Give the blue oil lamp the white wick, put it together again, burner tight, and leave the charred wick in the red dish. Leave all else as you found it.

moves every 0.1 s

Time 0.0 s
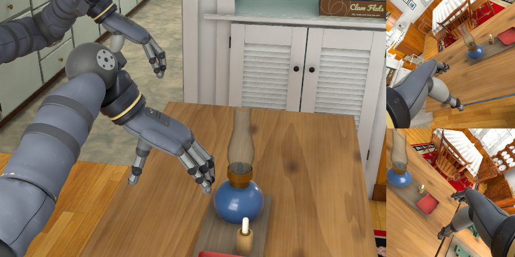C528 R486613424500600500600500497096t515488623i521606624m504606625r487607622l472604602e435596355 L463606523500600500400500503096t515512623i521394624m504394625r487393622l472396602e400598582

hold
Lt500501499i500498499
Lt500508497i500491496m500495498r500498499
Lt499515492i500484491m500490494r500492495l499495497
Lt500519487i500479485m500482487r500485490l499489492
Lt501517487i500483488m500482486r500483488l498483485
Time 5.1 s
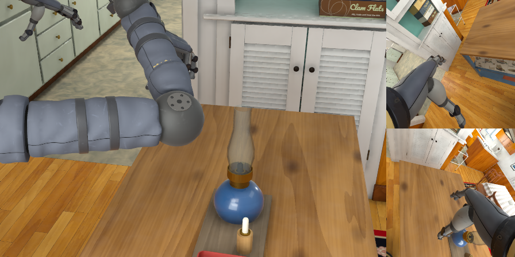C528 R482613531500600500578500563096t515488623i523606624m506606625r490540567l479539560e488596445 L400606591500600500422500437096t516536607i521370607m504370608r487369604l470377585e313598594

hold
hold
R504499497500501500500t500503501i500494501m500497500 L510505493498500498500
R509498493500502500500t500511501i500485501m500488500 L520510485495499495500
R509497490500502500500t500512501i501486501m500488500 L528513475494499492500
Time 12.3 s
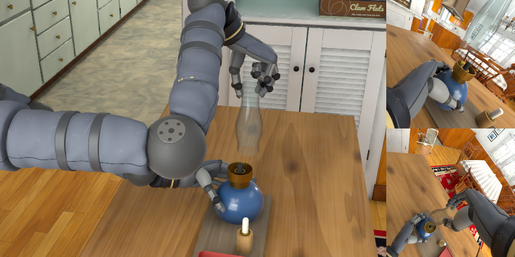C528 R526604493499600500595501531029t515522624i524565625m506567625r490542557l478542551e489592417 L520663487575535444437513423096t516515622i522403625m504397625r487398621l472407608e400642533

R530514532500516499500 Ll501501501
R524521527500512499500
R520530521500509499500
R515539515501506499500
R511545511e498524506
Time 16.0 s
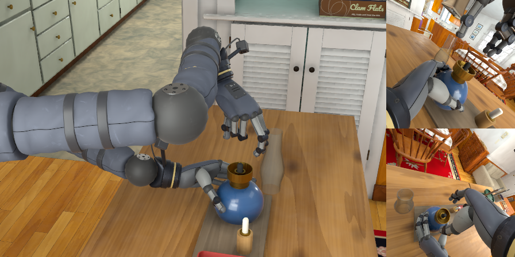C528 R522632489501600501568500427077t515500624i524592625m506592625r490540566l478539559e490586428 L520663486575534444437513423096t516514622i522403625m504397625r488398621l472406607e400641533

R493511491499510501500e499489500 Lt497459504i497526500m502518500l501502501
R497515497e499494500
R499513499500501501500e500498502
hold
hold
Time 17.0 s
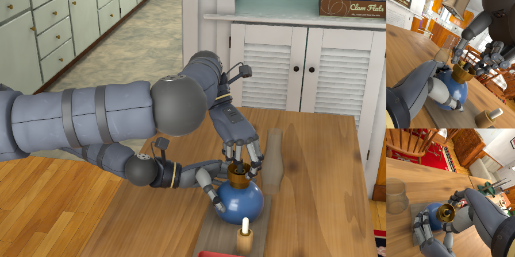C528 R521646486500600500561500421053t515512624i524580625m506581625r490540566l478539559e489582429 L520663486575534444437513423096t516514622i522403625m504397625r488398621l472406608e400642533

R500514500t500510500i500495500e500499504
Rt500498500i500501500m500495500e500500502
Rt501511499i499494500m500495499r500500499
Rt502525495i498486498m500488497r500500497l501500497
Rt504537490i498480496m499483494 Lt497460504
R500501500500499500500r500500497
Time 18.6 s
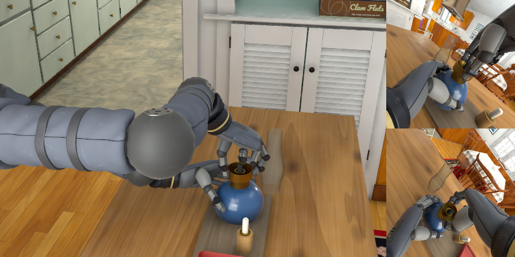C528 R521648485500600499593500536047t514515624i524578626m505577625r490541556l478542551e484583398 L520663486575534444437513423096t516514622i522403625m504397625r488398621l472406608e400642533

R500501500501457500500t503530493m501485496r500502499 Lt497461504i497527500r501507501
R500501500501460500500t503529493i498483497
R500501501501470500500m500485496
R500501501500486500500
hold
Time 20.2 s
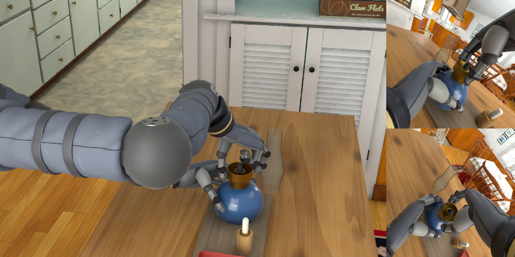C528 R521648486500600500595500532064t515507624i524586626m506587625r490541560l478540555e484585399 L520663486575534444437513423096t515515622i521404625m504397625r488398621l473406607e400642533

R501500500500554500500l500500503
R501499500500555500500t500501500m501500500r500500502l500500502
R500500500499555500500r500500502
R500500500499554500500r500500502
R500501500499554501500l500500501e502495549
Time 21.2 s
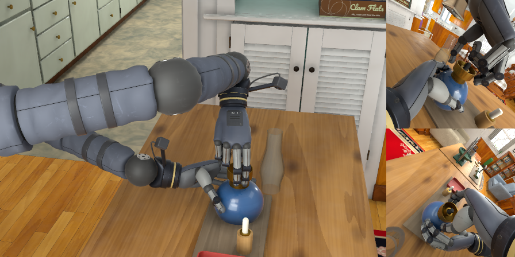C528 R521648486500600500497500400063t515508624i524585626m507586625r490540566l479539560e488580444 L520663486575534444437513423096t515515622i521404625m504397625r488398621l473406607e400642533

R500499500500554500500
R500501499501554501500 Lt497462505r502507501l500501501
R501501499501553500500
R501501499500553500500e502508490
R501500499500554500500
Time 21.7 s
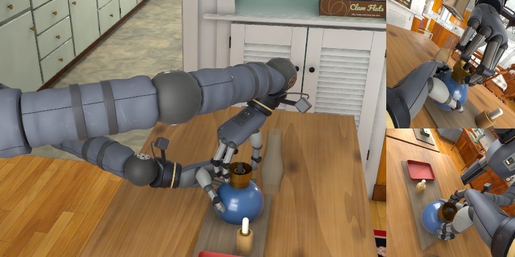C528 R521648486500600500409500458063t515508624i524585626m507586625r490540566l479539560e488588447 L520663486575534444437513423096t515515622i521404625m504397625r488398621l472406608e400642533

R501499499500554500500 Ll501500500
R500500499500554500500
R500500499501554500500
R500500499501554499500
R500499499501554499500
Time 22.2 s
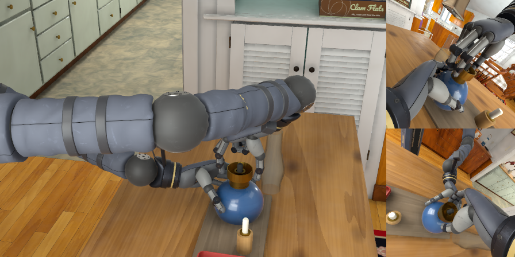C528 R521648486500600499416501555063t515508624i524585626m507586625r490540566l479539560e490587422 L520663486575534444437513423096t515515622i521404625m504397625r488398621l472406607e400642533

R500499499501554500500
R500499500501554500500
R499500500501550499500
R499500500501544499500
R499500500501539499500e490485480
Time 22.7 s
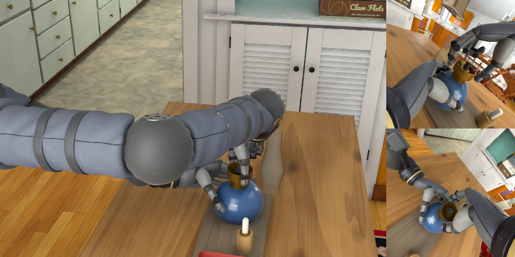C528 R521648485500600499495501600063t515508624i524585626m507586625r490540566l479539560e483584397 L520663486575534444437513423096t515515622i521404625m504397625r488398621l472406607e400642533

R499500501501525500500
R499499501501510500500 Lt498463505r501507501l501501500
hold
hold
Rt500503500i500498500m500497500
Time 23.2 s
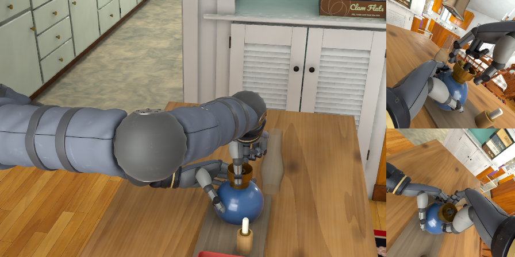C528 R521648486500600500518500598063t515508624i524585626m507586625r490540566l479539560e482580394 L520663486575534444437513423096t515515622i521404625m504397625r488399621l472406607e400642533

R500500500500499500500t500511500i500490500m500489500
Rt500512500i500488500m500488500
Rt500501500i500500499m500500499
Rt501510499i499499499m500499498r500500499l500501499
R500500499500498500500t502524496i499492499m499492497r500500497l500500498
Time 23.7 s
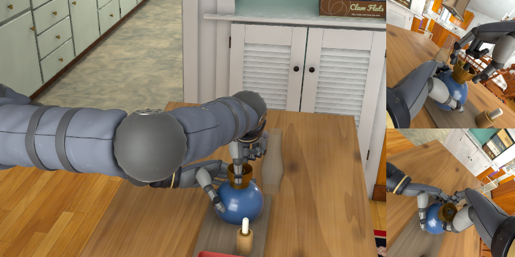C528 R521648486500600500518500598052t515512625i524580625m507580625r490540566l479539560e482580394 L520663486575534444437513423096t516515622i521404625m504397625r488399621l472406607e400642533

R500499500500493500500t503537490i498484498m499484496l501500497
R500499501500486500500r500500497l501500497
R500499501499471500500t503537489i498480496m500481495r500500497e507517512
R500499501499457500500t502537489l500500498
R500499501500449500500r500500497l500500498
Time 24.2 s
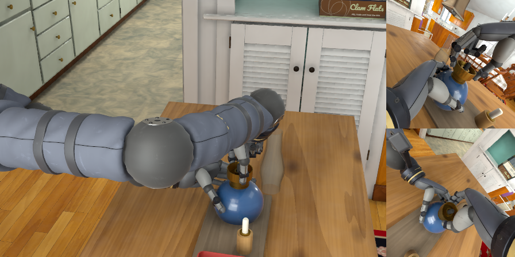C528 R521648485500600499477501597047t516516624i523578625m506578625r491540561l479539556e485586400 L520663486575534444437513423096t516515622i521404625m504397625r488399621l472406607e400642533

R500499501500446500500l500500498
R500499501500445501500t502536489i499481496r500500497l500501498
R500500501500445501500t501535490i499482497m500483496r499501498l500501498
R500500501500445500500 Lt498464505i497527500l500502501
R499500501499444500500t501534491i498483497r499501499l500501498
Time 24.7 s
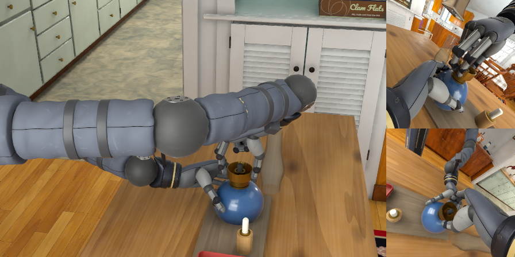C528 R521648485500600501409500542047t516516624i525578625m506578625r490541558l479540553e490590428 L520663486575534444437513423096t516515622i521404625m504397625r488399621l472406607e400642533

R499500501499444500500t501533491m500484496r500501499
R500500501499445500500t501532491i498484497l500501499
R500500500499445499500t500531492m500485496r500501499e494487532
R500500500499444499500
R500500500499444499500i497485497r500501499
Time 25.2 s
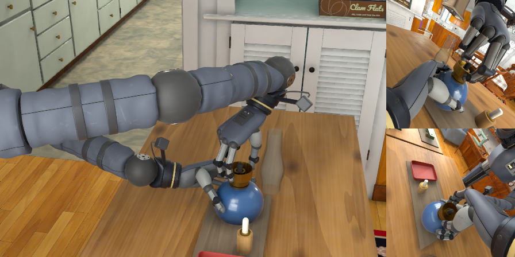C528 R521648485500600501424500436047t515516624i525578625m506578625r490542556l478541551e487586448 L520663486575534444437513423096t516515622i521405625m504398625r488399621l472407608e400642533

R500500500499445499500e499481497
R500500500499445499500
R500500500499444499500i498484497
R500500500500444500500
R500500500500445500500
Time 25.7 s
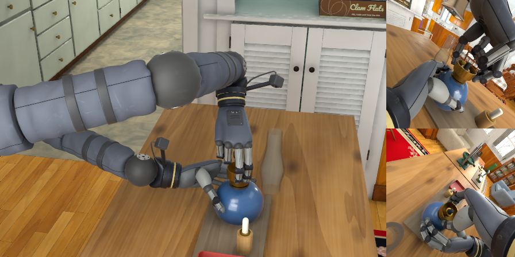C528 R521648485500600500515500401047t515516624i524578625m506578625r490543556l478541551e487577441 L520663486575534444437513423096t516516622i521405625m504398625r488399621l472407608e400642533

R500500500500445499500
R500501500500445499500t501532491e499486463
R500501500500445500500
R500501500500445501500e498504448
R500501500500445501500t502533491i498483497m500483495
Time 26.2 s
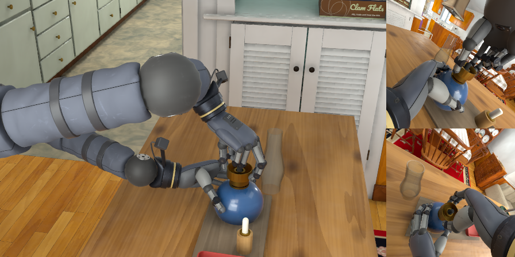C528 R521647486500600500593500462047t514516624i524578625m506578625r490543556l478541551e487572420 L520663486575534444437513423096t516515622i521405625m504398625r488399621l472407608e400642533

R500501500501445500500
R500501500501446500500e490519448 Ll501500500
R500501500500448500500t503534491
R501501499500453500500
R501501500500459501500
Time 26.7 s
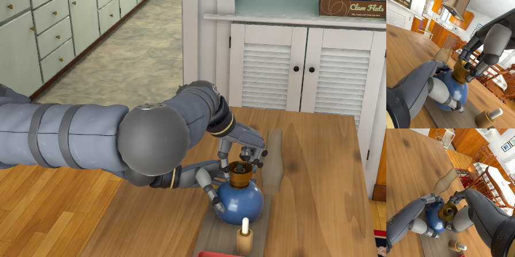C528 R521647485500600499583500555047t513516624i524578625m506578625r490543556l478541551e482580395 L520663486575534444437513423096t516515622i521405625m504398625r488399621l472406608e400642533

R501502500500463501500
R501501500501474500500
hold
R501501500500498500500
Rt504533491i498484497m500484496
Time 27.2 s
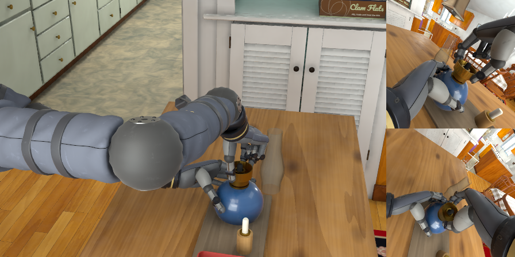C528 R521647485500600500557500582048t514515624i524578625m506578625r490543556l478541551e481582391 L520663486575534444437513423096t516515622i521405625m504398625r488399621l472406608e400642533

Rt503530492i498485497m500485496
Rt501514498i499493499m500493499
Rt499500500i500501500m500501500
R501501501500502500500t500499500i500502500m500502500
R501501500500505500500t500498500i500503500m500503500
R500500500500510500500t500498500i500504500m500504500
R500499500500515500500t501492500i500507500m500507500r500498502l500499502
R500499500500526500500t501494500i500505500m500504500r500498506l501498505
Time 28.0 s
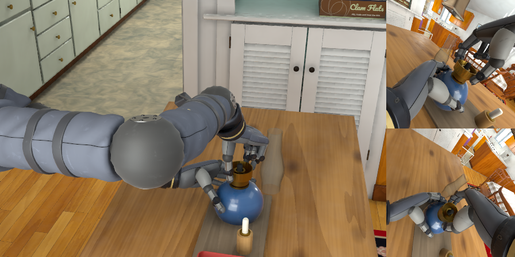C528 R521647485500600500566500575056t514511624i524582625m506582625r490542556l478541551e481581392 L520663486575534444437513423096t516515622i521405625m504398625r488399621l472406608e400642533

R500500500500538500500t501497500r500500505l500499504e508507516
R500500501500547500500t501501500r500500503
R500501500500552500500r500500502l500500502
R500500501500554500500r500500502
R500500501500554500500t500501500r500500502e512495551
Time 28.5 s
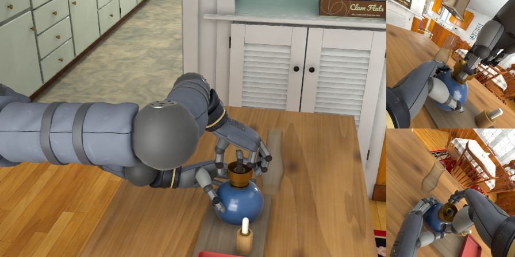C528 R521647485500600501600500506063t515507624i524586625m506585625r490541562l478540556e487582407 L520663486575534444437513423096t516515622i521405625m504398625r488399621l472406608e400642533

R500500500499554500500r500500502l500500502e508491551
R500500500499554501500r500500502
R500500500499555501500r500500502
R500501500499555501500l501500501e499496545
R500501500500554500500r500499501e496489543
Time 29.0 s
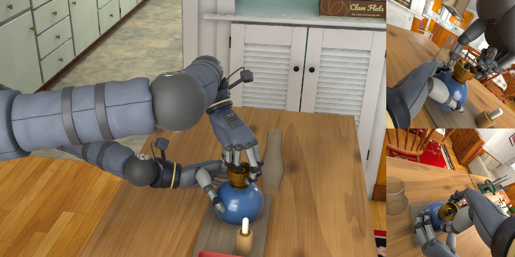C528 R521648485500600500550500413063t515508624i524586625m506585625r490541565l478540559e489580432 L520663486575534444437513423096t516516622i521405625m504398625r488399621l472406608e400642533

R500499500500554499500e495494536
R500500500500554500500l500499501e496504531
R500500500500554501500e496509524
R501499500500554500500
R501500499500553500500
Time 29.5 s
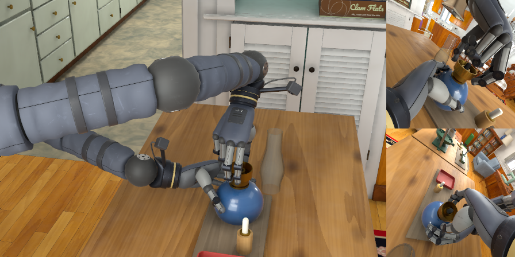C528 R521647486500600500452500412063t515508624i524586625m506585625r490540566l479539560e487582448 L520663486575534444437513423096t516516622i521405625m504398625r488399621l472406608e400642533

R500501499500553500500
R500501498500554500500
R501500499501554500500
R501500499501554500500e507500468
R501500499500554500500
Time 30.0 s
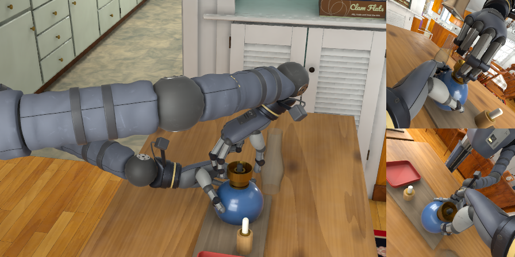C528 R521647486500600500401500483063t515508624i524586625m506585625r490540566l478539560e489588441 L520663486575534444437513423096t516516622i521405625m504398625r488399621l472406608e400642533

R500500499500554500500
R500499499501554499500
R500499499501554499500
R500499499501554500500
R500500500501554499500
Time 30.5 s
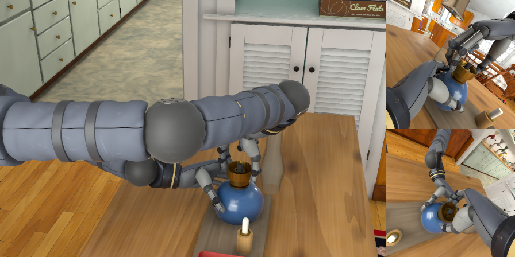C528 R521647485500600499441500581063t515508624i524586625m506585625r490540566l478539560e488585411 L520663486575534444437513423096t516516622i521405625m504398625r488399621l472406608e400642533

R499500500501551499500
R499499500501545499500
R499500500500540499500
R499500501501528500500
R499500501501513500500
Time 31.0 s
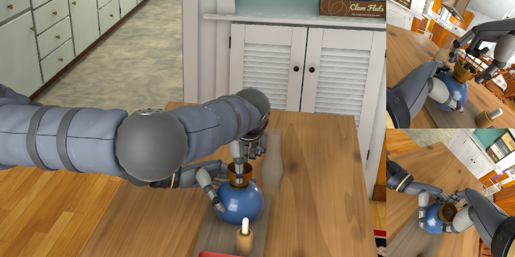C528 R521647485500600499512501599063t515508624i524586625m506585625r490540566l478539560e482580395 L520663486575534444437513423096t516516622i521405625m504398625r488399621l472406608e400642533

hold
hold
Ri500499500
Rt500509500i500490500m500491500
Rt500512500i500487500m500488500
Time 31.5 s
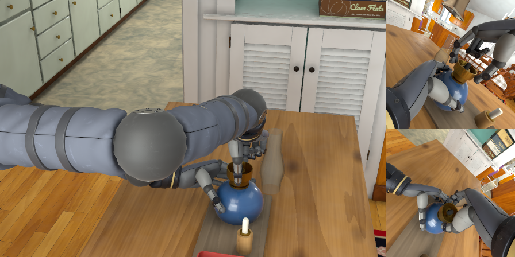C528 R521647486500600500518500598054t515512625i524580625m506581625r490540566l478539560e482580394 L520663486575534444437513423096t516516622i521405625m504398625r488399621l472406608e400642533

Rt500511500m500489500
Rt500499500i499500500m500501500
R500500500500499500500t501514498i499495499m500495498r500500499l500501498
R500500500500498500500t502528494i499488497m500488496r500500497l501500497
R500499500500493500500t503538490i499482496m500483495l501501497
R500498500500486500500r500500497l501501497
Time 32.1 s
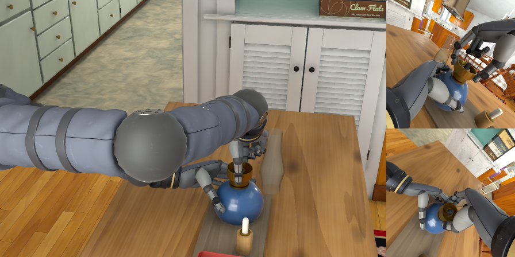C528 R521647485500600500513500599047t515515624i524577625m506577625r490540564l479539557e482581395 L520663486575534444437513423096t516516622i521405625m504398625r488399621l472406608e400642533

R501498501500471500500t503538489i498480496m500481495r500500497e507516512
R501498501500457500500r500500497l500500498
R501499500500450500500r500500497l500500498 Lm503516500r502507501
R500499501500447500500t502536490i497481496m500482495r500500497l500500498
R500499501500445501500t501534491i497482496m500483495l500501498
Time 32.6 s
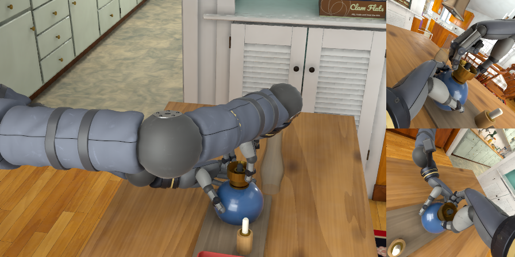C528 R521647485501600500441501581047t516515625i525577625m506577625r491540559l479540554e488587409 L520663486575534444437513423096t516516622i521405625m505398625r488399621l472407608e400642533

R500499501500444501500t501532492i497483497m499484496r500501498l500501498
R500499501500445500500t501530493i498484497m499485496
R500499501499445499500t500529493l500501498
R500499501499445499500i498484497m500486496r499501499
R501500501499445500500t499528493
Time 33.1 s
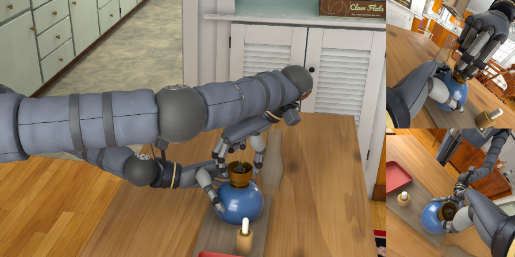C528 R521647485500600501400500492047t517515625i525577625m506577625r490541557l478542551e489590439 L520663486575534444437513423096t516516622i522405625m505398625r488399621l472407608e400642533

R501500501499444500500e492487535
R501499501499444499500t499530493i498483497m500485496r500502499
R501499501499445498500t499532492i498482496m500484495
R501499501499445499500e498480497
R501500501499444499500
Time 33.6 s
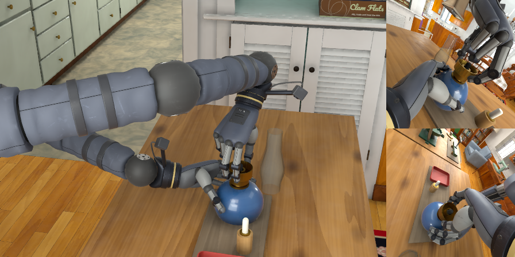C528 R521647485499600501446500416047t516515624i525577625m506577625r490543556l478542550e487582447 L520663486575534444437513423096t516516622i521405625m505398625r488399621l472407608e400642533

R500500501500444499500
R500500501500445499500
R501500501500445499500
R500500501500444499500
R500500501501444500500e499486463
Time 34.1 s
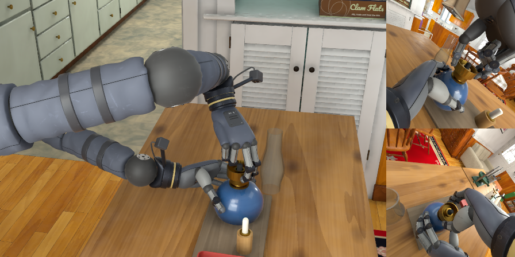C528 R521647485500600500544500410047t514515624i525577625m506577625r490543556l478542550e488573434 L520663486575534444437513423096t516516622i522405625m505398625r488399621l472407608e400642533

R500500501501444500500e499496455
R500500501501444500500
R500500501501445500500
R499501501501445500500e493516446
R499500500501446500500
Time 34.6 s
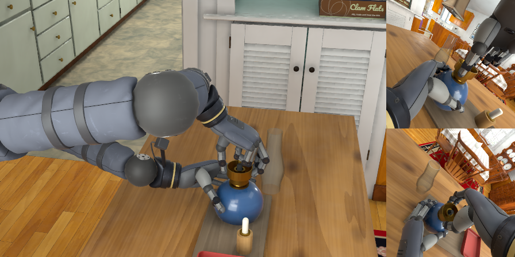C528 R521647486499600499600501491047t513515624i524576625m505577625r490543556l478542550e486575408 L520663486575534444437513423096t516516622i522405625m505398625r488399621l472407608e400642533

R500500499501447500500t505531492i498483497
R500501500500452499500
R500501500500458500500
R500501500500462501500
R500501500501474500500
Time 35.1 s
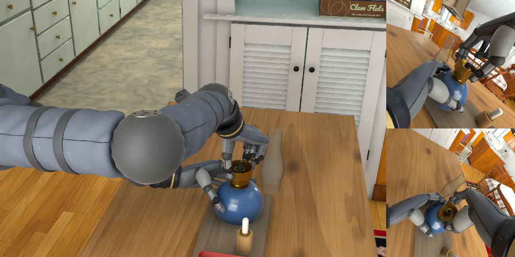C528 R521647486499600499565501576047t514514624i524576625m505577625r490543556l478542550e481581393 L520663486575534444437513423096t516516622i522405625m505398625r488399621l472407608e400642533

hold
R500501500500498500500
hold
Rt503529494i498486497m501486496
Rt501513498i499494499m500494498
Rt500499500i500501500m499500500
R500500500500502500500t500498500i500502500m499502500
R500500500500505500500t500498500i500503500m500503500
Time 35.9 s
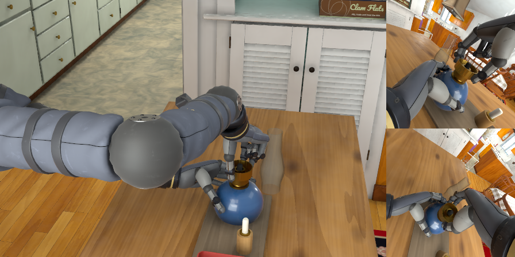C528 R521647486500600500558500581051t514512624i524578625m505578625r490543556l478542550e481581392 L520663486575534444437513423096t516516622i522405625m505398625r488399621l472407608e400642533

R500500500500510500500t500497500i500504500m500504500
R501499500500515500500t501493500i500507500m501508500r500499502l500499501
R501499500500526500500t501496500m501505500r500498506l500498505
R500500500499538500500i499504500r500499504l500498504e507505513
R500500501500546500500t500501500r500497504l501499506
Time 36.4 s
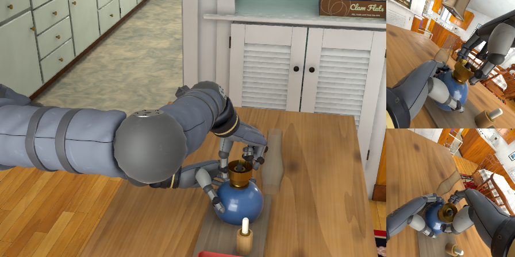C528 R521647485500600500581500559064t515506624i524585625m506585625r490541560l478540553e482581395 L520663486575534444437513423096t516516622i522405625m505398625r488399621l472407608e400642533

R501500500500550500500r500498504
R501499500500553500500t500501500l501500504
R500500500499554500500l500500502
R500501501499554500500r500500502e509494552
R500501501499554500500r500501501
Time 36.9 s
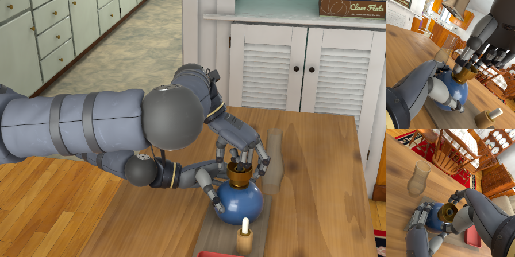C528 R521646486500600501595500468063t515507624i523586625m506585625r490539564l479539559e488580417 L520663486575534444437513423096t516516622i522405625m505398625r488399621l472407608e400642533

R500500500499554501500r500501501
R499501499500553501500r500501501e500497544
R499501499500553501500e497491543
R500499500500553500500e496495539
R500500500500553500500
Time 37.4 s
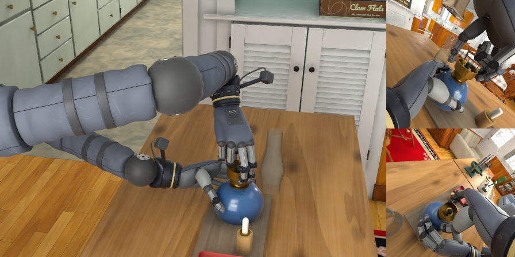C528 R521647486500600500515500401063t515507624i523586625m506585625r490540566l478539559e488578440 L520663486575534444437513423096t516516622i522405625m505398625r488399621l472407608e400642533

R501500500500553500500e497508527
R501501499500553500500
R500500500500553500500
R500501499500553501500
R501500499500553500500e502509496 Li498526500m501516500r502506501l500499500
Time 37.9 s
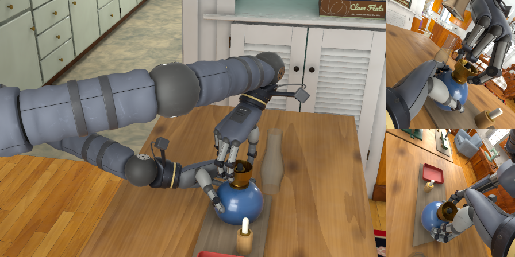C528 R521647486500600500432500427063t515507624i523586625m506585625r490540566l478539559e487585448 L520663486575534444437513423096t516516622i522405625m505398625r488399621l472407608e400642533

R501500499500553500500
R501499499500553500500 Ll500502501
R500500499500553500500
R500500499501553499500
R500500499501553499500
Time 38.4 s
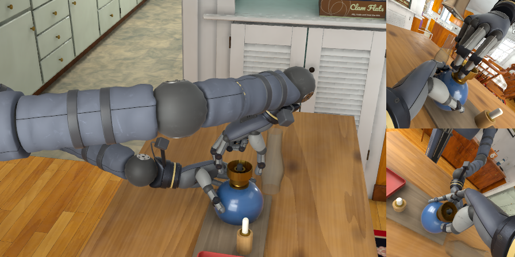C528 R521647486500600499404501527063t515507624i523586625m506585625r490540566l478539559e490586431 L520663486575534444437513423096t516516622i522405625m504398625r489399621l472407608e400642533

R500500499501553500500
R500499500501553500500
R500499500501553499500
R499499500501551499500
R499500500501547499500
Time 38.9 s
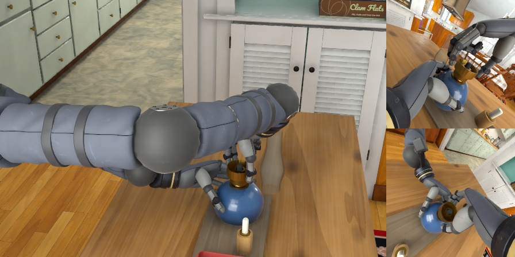C528 R521647485500600499469501595063t515507624i523586625m506585625r490540566l478539559e485583403 L520663486575534444437513423096t516516622i522405625m504398625r489399621l472407608e400642533

R499500500501542499500 Lt498464506i497526500r501506501l501502501
R499499501502526500500
R499499501501510500500
Ll501501500
hold
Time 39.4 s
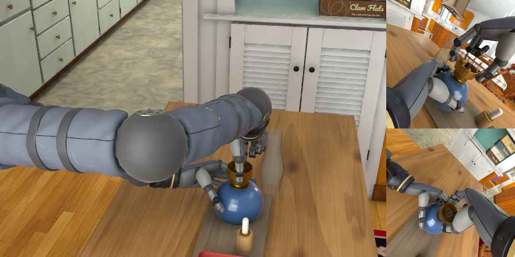C528 R521647486500600500510500600063t515507624i523586625m506585625r490540566l478539559e482581395 L520663486575534444437513423096t516516622i522405626m504398625r488399621l473408608e400642533

Rt500504500i500497500m500497500
Rt500512500i500488500m500488500
Rt500513500i500488500
R500501500500499500500t500503500i500501500m500501500
Rt501514499i500499500m500499499r500500498l501500499
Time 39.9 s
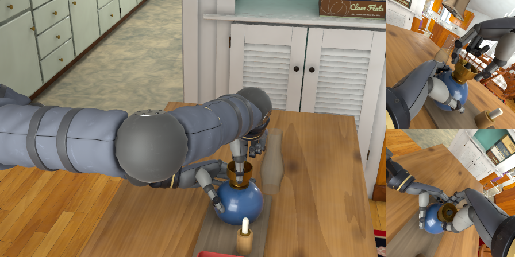C528 R521647486500600500509500600051t515512625i524578626m506578625r490540566l478539559e482581395 L520663486575534444437513423096t516516622i522405626m504398625r488399621l473407608e400642533

Rt502528495i499492499m500491497r500500497l501500497
R501500501500499500500t503536491i499485498m500485496
R501499501500494500500i499486497r500500497
R500498502500487500500t503538489i498481496m499481495r500500497l500500498
R500498502500471500500l500500498 Ll502501500
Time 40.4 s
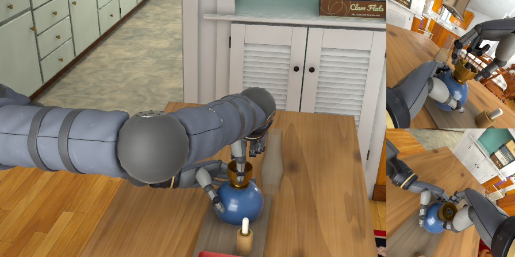C528 R521647485500600499499501600047t516515625i524578625m506578625r490540562l479540556e483582396 L520663486575534444437513423096t516516622i522405626m504398625r488399621l473407608e400642533

R501498501500455500500t502538488r500500497l500500498
R501499501501447500500m500482495l500501498
R500499502501445501500t501537489r500501497l500501498
R500499502500445501500
R500499502500445500500t500535490i499482496m500483495l500501498
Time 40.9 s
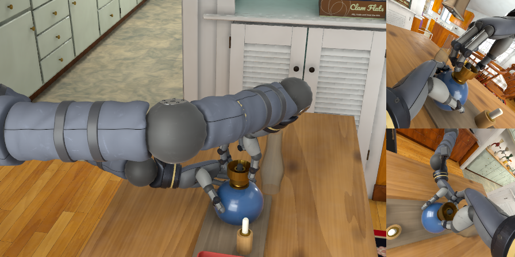C528 R521646485500600500420500560047t517516625i523578625m506578625r491541558l479541553e489587419 L520663486575534444437513423096t516516622i522405626m504398625r488399621l473407607e400642533

R500499502500445500500t499534491i499483497r499501498
R500499501500445500500t499533491i499484497m500484496
R500499501500445500500t499532492r499501499
R500499502499445500500t499531492m500484496r500502499e493494541
R500499502499445500500t499530492i498485497e493487530
